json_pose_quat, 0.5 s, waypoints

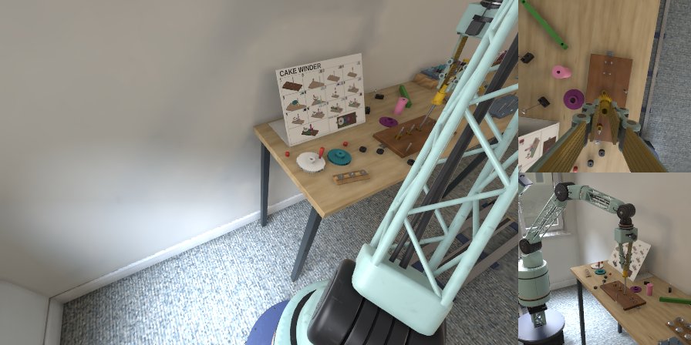R 449 -830 230, -1 0 -100, -100 2 1, 19. Base. Camera 50 175 608, 61 -31 -73, -46 -89 0
{"arm": {"position": [0.449, -0.830, 0.230], "rotation": [0.002, 0.701, -0.713, -0.001], "gripper": 0.019}, "base": [0.000, 0.000, 0.000]}

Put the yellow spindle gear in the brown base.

{"arm": {"position": [0.449, -0.831, 0.139], "rotation": [0.000, 0.707, -0.708, -0.001], "gripper": 0.010}}
